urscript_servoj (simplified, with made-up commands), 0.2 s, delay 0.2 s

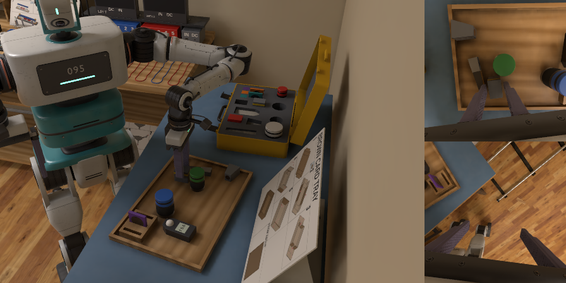R joints 118 57 -97 118 -69 97 -118, 372 -236 219, 0 0 -100, 0 -100 0, 128. L joints 76 59 -82 128 82 -91 114, 352 226 53, 0 0 -100, 71 -70 0, 43. Torso joints 373. Base. Camera 1299 -187 934, -70 38 -60, 48 88 0
right: servoj([2.0568, 0.9911, -1.6906, 2.0647, -1.1999, 1.6974, -2.0586])
right: rq_move(0)
left: servoj([1.3308, 1.0304, -1.4325, 2.2291, 1.4322, -1.5932, 1.9835])
left: rq_move(170)
set_torso([0.373])
set_base([0.000, 0.000, 0.0000])

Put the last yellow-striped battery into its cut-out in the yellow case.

left: servoj([1.3234, 1.0321, -1.4360, 2.2301, 1.4213, -1.5860, 1.9831])
left: rq_move(250)
